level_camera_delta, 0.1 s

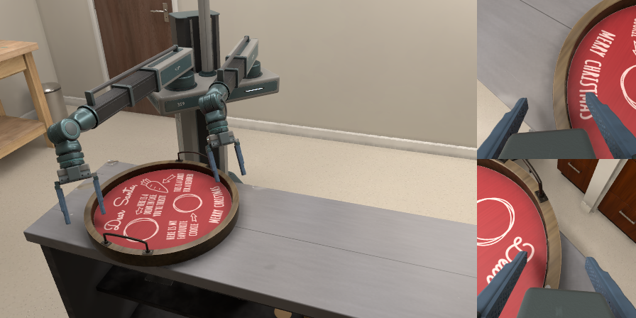R -430 650 782, 25 82 -52, -90 0 -43, 80. L -33 648 973, 25 82 -52, -91 1 -42, 80. Camera 1542, -1 52 86, 100 1 0

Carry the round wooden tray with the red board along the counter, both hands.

R500471500500500500500 L499472500501500500500
